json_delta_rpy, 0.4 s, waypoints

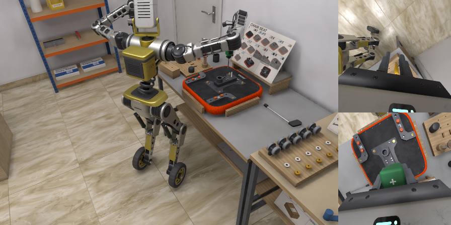R 405 -371 313, -26 22 -94, 66 75 0, 42. L 317 331 332, 0 0 -100, 98 18 0, 26. Base. Camera -1185 -998 1127, 63 46 -62, 54 -84 -7

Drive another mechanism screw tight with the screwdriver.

{"right": {"position": {"x": 57.9, "y": 7.9, "z": -31.0}, "rotation": {"roll": 0.0, "pitch": -0.3, "yaw": 0.0}, "grip": 0.29}, "left": {"position": {"x": -0.1, "y": 0.2, "z": -0.4}, "rotation": {"roll": -0.1, "pitch": 0.0, "yaw": 0.0}}}
